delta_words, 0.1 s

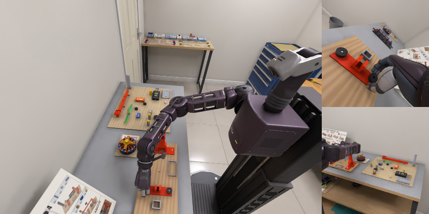R -33 717 257, -1 100 -2, -6 -2 -100, 29, tips 12 19 104, 20 60 106, 5 60 105, -8 35 52, -18 34 48. Base. Camera 1614, 3 66 75, 100 -4 0

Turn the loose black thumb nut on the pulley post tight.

R left 2 up 1 near 2 tipaway 1 ccw 7 close 1t501500500i500500500m500500500r500500502l500500500 B500500500
